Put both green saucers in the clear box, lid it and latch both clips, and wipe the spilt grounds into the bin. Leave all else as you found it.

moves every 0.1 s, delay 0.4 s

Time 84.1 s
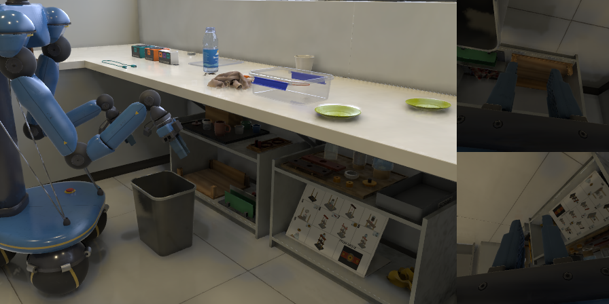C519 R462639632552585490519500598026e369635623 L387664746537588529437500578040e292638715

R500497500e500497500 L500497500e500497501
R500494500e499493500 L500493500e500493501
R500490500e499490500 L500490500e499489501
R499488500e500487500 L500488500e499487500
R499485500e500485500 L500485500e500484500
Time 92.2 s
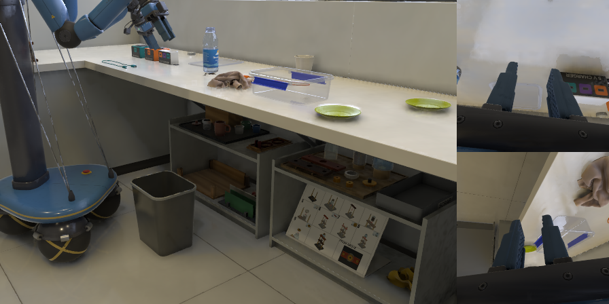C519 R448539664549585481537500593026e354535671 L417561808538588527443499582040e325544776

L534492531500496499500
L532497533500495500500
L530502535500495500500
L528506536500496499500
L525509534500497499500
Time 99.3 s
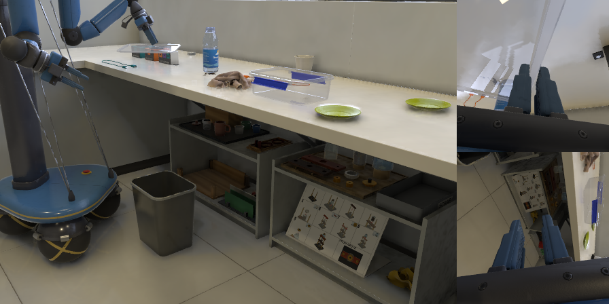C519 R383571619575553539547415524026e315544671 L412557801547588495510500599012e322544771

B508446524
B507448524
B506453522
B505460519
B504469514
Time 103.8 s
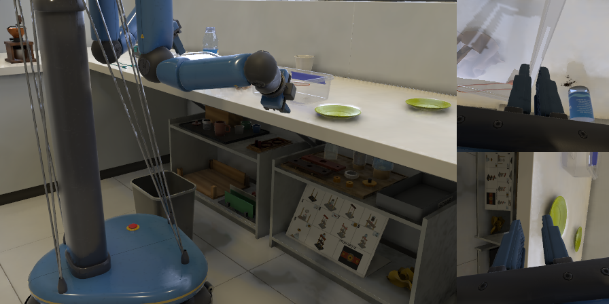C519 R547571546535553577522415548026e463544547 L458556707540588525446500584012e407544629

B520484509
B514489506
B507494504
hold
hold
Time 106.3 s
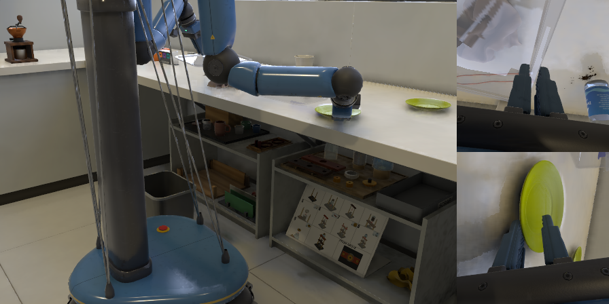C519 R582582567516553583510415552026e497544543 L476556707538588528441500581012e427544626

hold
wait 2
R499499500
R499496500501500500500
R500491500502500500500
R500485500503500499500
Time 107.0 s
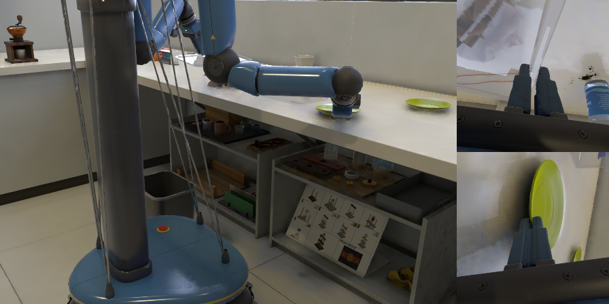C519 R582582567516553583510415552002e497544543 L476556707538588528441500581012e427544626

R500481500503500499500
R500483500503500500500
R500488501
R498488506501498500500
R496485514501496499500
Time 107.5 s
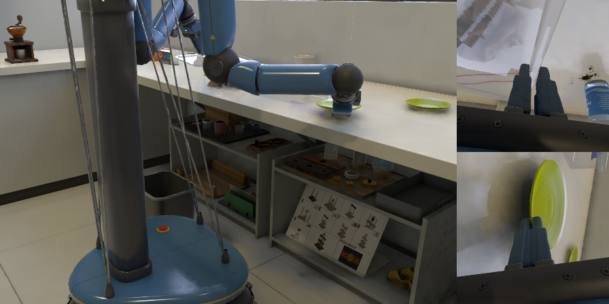C519 R582577567516551585510414550002e496544543 L476556707538588528441500581012e427544626

R493478524502493499500
R490472533502490500500
R488472539500488500500
R487475541500488500500
R486481542499488499500
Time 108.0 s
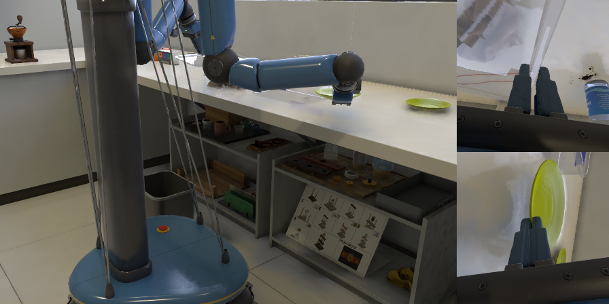C519 R580569572513549586507413548002e496544544 L476556707538588528441500581012e427544626

R484487543497488499500
R483492544496488499500
R483496544496488499500
R483497544496488499500
R484497544496488499500
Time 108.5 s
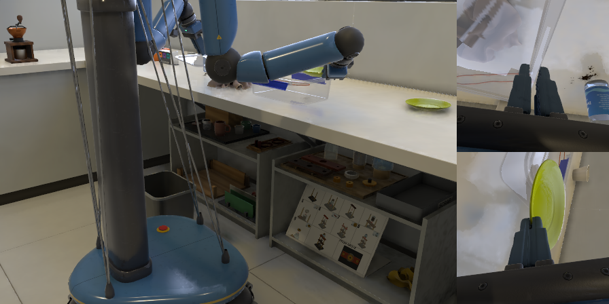C519 R573556594494550586496414550002e499544545 L476556707538588528441500581012e427544626

R484497544496488498500
R484496544496489498500
R484495543496489499500
R485496541496489499500
R489497532497491499500
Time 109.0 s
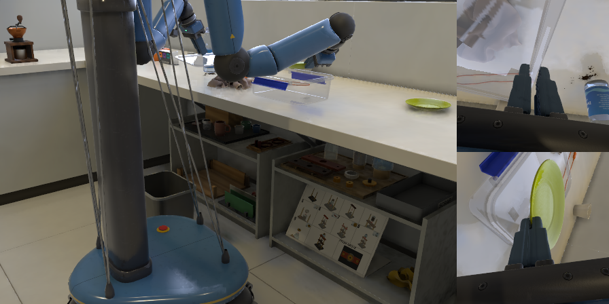C519 R564554619475558578482418555002e506543550 L476556707538588528441500581012e427544626

R493498521498494499500
R496499510
hold
hold
hold
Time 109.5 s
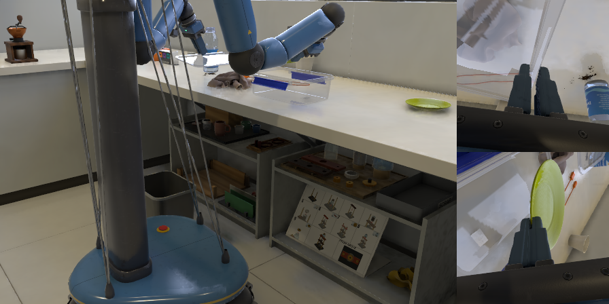C519 R556552640463564567469423556002e515540559 L476556707538588528441500581012e427544626

R500515500498500499500
R500530500496500498500
R500535500496500498500
R501535499496500498500
R500532499497500498500
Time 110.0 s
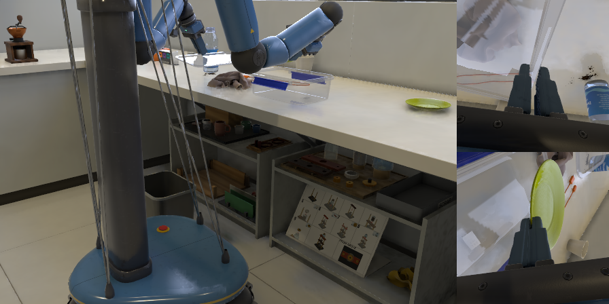C519 R555555641463565566467424557002e514540559 L476556707538588528441500581012e427544626

R500528499497500498500
R500522499497501498500
R500517499496501498519
R501516497492500496500
R503517495488500493500
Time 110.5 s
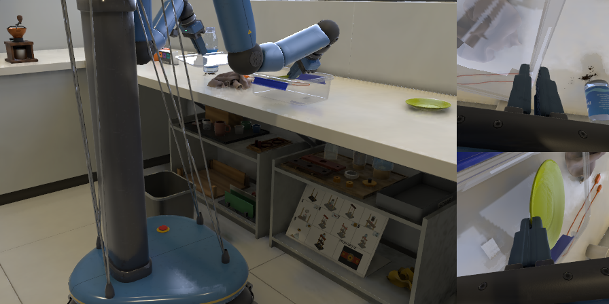C519 R555572641464571561465429561002e512541559 L476556707538588528441500581012e427544626

R504513493485500492500
R505504491485500492500
R505484490491500495500
R505469490496500498500
R505462490
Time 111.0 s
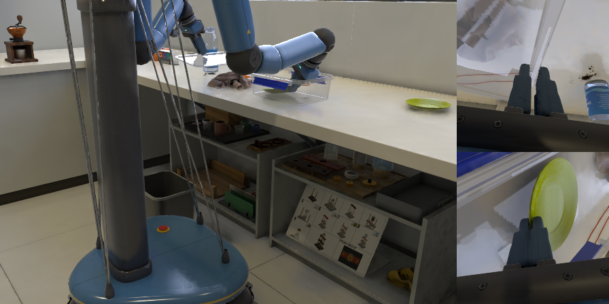C519 R556581639471581551460441570013e511541560 L476556707538588528441500581012e427544626

R505460491501500500500
R505460493502500500500
R505462494503501500500
R504471495504502499500
R503481496504502499505
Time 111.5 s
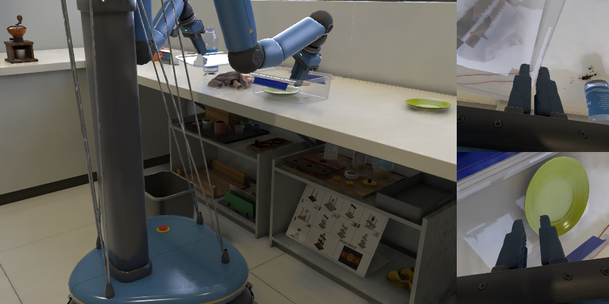C519 R559568634477588542457452577021e514540562 L476556707538588528441500581012e427544626

R507491495503503499500
R514498493502505499500
R523501489504509500500
R531502484505512500500
R535503481506514500500
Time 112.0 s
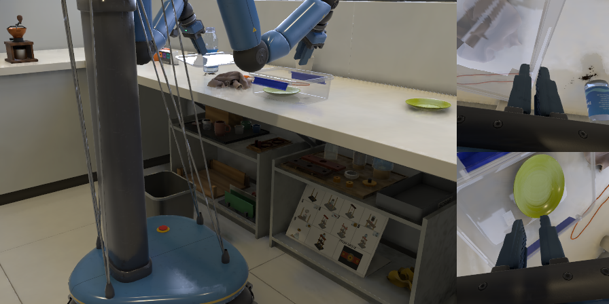C519 R562552631479585548458448575021e517539561 L476556707538588528441500581012e427544626

R536504481506514500500
R535505482506514500500
R536506482506514500500
R535508482506514499500
R535509482506514499500
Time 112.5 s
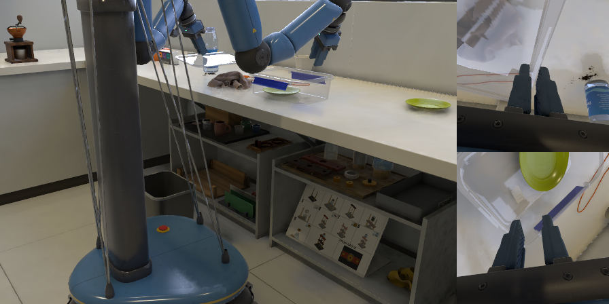C519 R577553623490581558474441577026e518540556 L476556707538588528441500581012e427544626

R535510482506515500500
R536510482506515500500
R535510481505514499500
R535510481505514499500
R535510481506514500500
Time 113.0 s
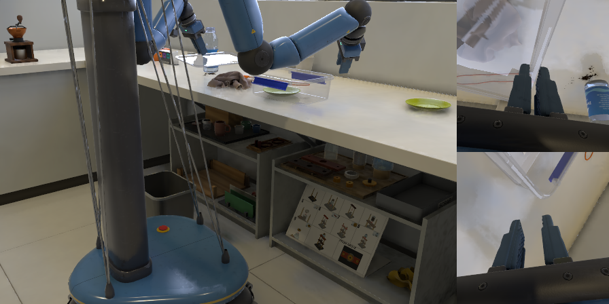C519 R597558613508573568495432574026e520540552 L476556707538588528441500581012e427544626

R535509481506514500500
R535508480506514499500
R534508480506515499500
R534508480506515500500
R534508480505514500500
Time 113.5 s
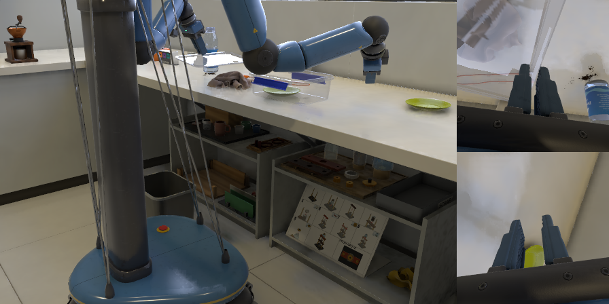C519 R617563603526565571514424564026e524538549 L476556707538588528441500581011e427544626

R534509480505514500500
R532508480505514500500
R524506485504510499500
R516504490503507499500
R508502495
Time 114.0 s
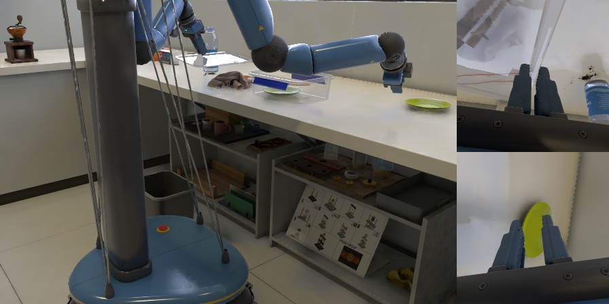C519 R636568591546557568529418549026e531536546 L476556707538588528441500581011e427544626

hold
hold
hold
hold
hold
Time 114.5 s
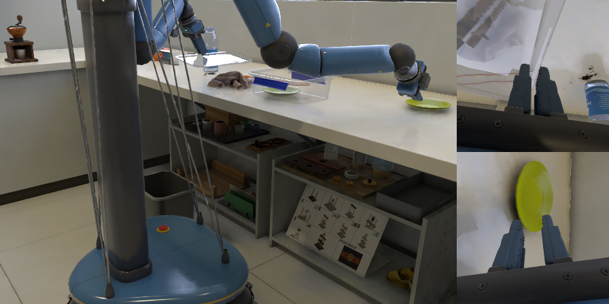C519 R646571585556553564535415540026e534534546 L476556707538588528441500581011e427544626

R499499501
hold
R499500500
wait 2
R501502501
R503506503
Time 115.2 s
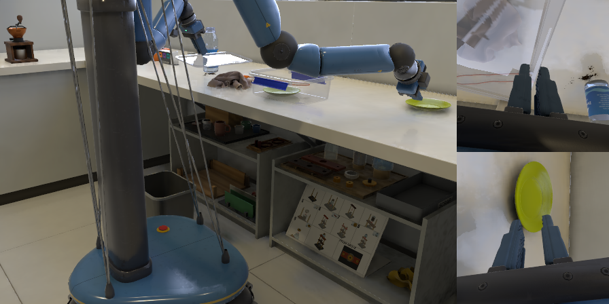C519 R646571586555553564535415540026e534534546 L476556707538588528441500581011e427544626

R505511506
R506515508
R507517509
R508516509
R508512509
R508506509
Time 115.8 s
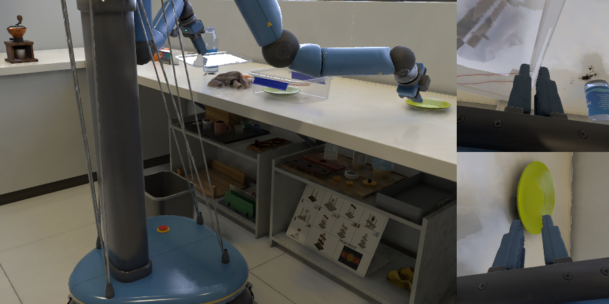C519 R648575588555553564535415540026e536533547 L476556707538588528441500581011e427544626

R508503509
R507501509
R506500507
R503501504
R502500501
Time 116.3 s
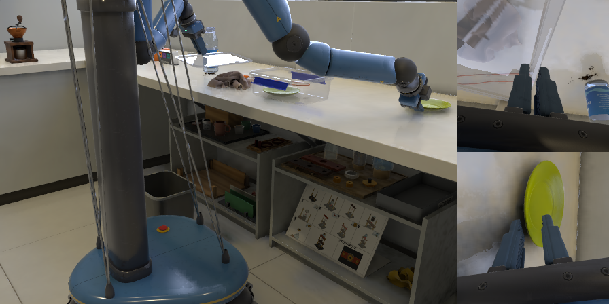C519 R652581593555553564535415540026e543529549 L476556707538588528441500581011e427544626

hold
R500499500
R500499500500500500474
hold
hold
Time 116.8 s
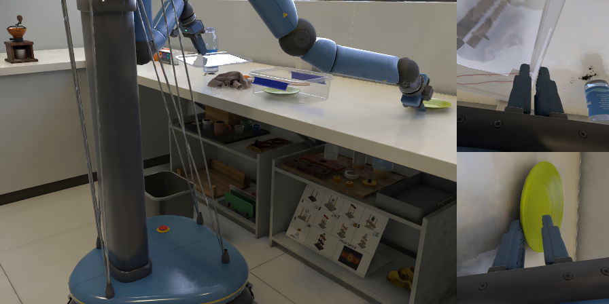C519 R654582595555553564535415540026e546527550 L476556707538588528441500581011e427544626

hold
hold
hold
hold
R499496500
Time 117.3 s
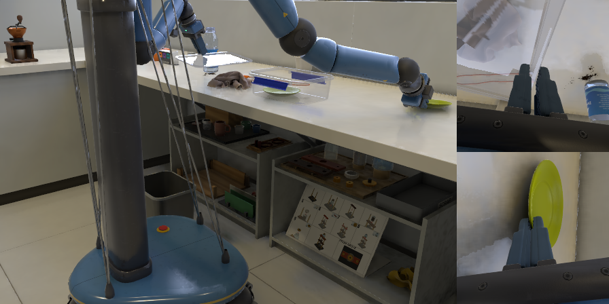C519 R655582595555553564535415540002e546527550 L476556707538588528441500581011e427544626

R499491500501500499500
R500485500502500498500
R499480500503500498500
R493481504503498498500
R485484509501494498500
R474486515500490499500
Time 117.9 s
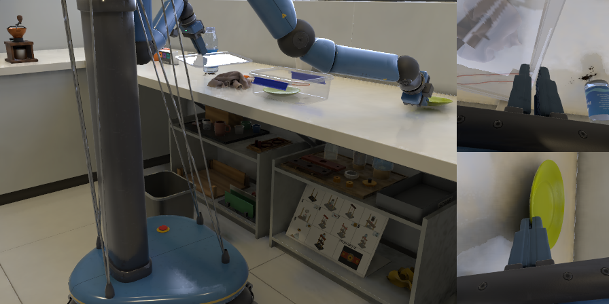C519 R655578595556552565534414539002e544528550 L476556707538588528441500581011e427544626

R465488519499487500500
R461488521499486500500
R461486522499485500500
R460485522499485500500
R460485521499485500500
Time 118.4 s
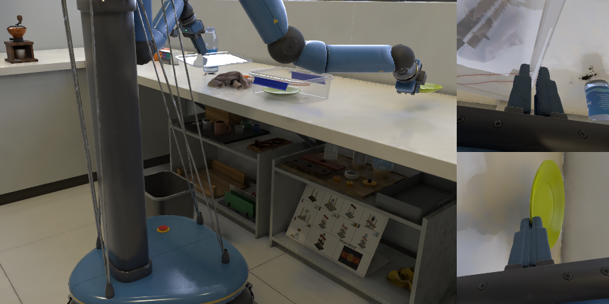C519 R644570601548550572527413542002e536533550 L476556707538588528441500581011e427544626

R460486521499484501500
R460485520499484501500
R459486520498485500500
R458487520498485500500
R457489520498485500500
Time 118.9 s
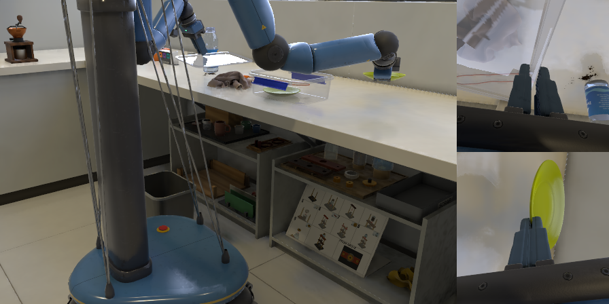C519 R621562613526552581514415551002e528537551 L476556707538588528441500581011e427544626

R458490519498485500500
R458493519498485500500
R457494519498484500500
R457495518498484500500
R458497517497485501500
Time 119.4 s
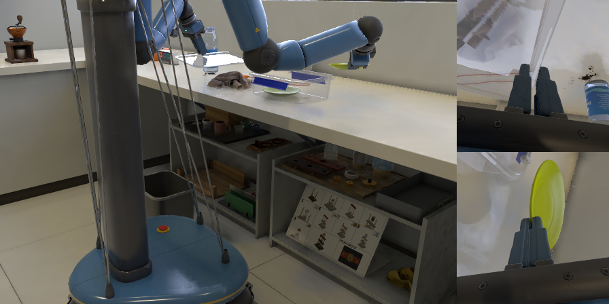C519 R598555624502556583499417556002e522539553 L476556707538588528441500581011e427544626

R457497517497485501500
R457497517497485500500
R458497517497485500500
R460497515497486500500
R469497511498489500500
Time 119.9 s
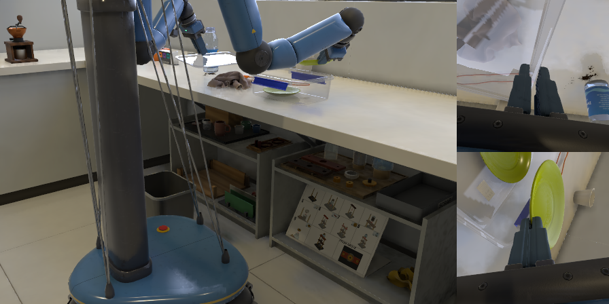C519 R574553634479561576482421558002e517540556 L476556707538588528441500581012e427544626

R480498507499493500500
R491499504
R498499501
hold
hold
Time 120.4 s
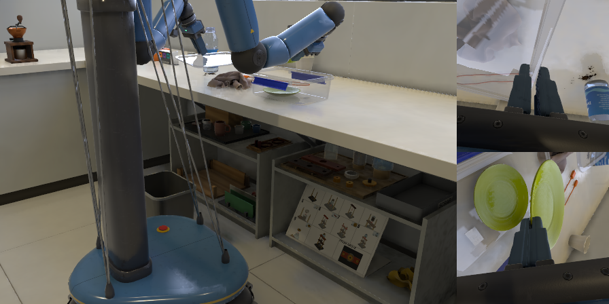C519 R555552641463565567468424556002e515540559 L476556707538588528441500581012e427544626

R500500500
hold
R500508500499500500500
R500523500497499499500
R499534499496500498500
R500538499496500497500
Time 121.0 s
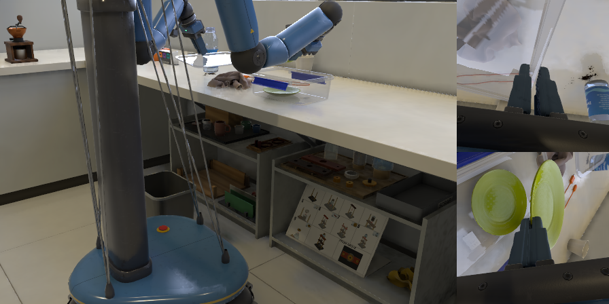C519 R555552641463565567468424556002e515540559 L476556707538588528441500581012e427544626

R500535499497500498500
R500529500497500498500
R500521500
R500512500499500499500
R500507499499500499519
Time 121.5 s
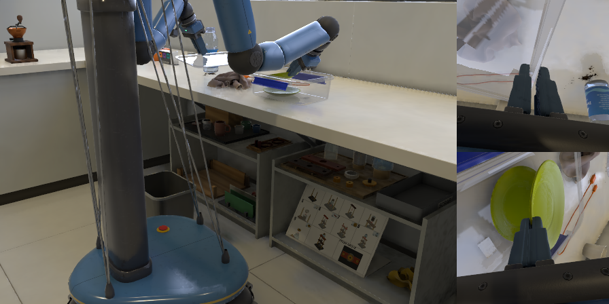C519 R555569641464570562466428561002e512541558 L476556707538588528441500581012e427544626

hold
hold
hold
hold
hold
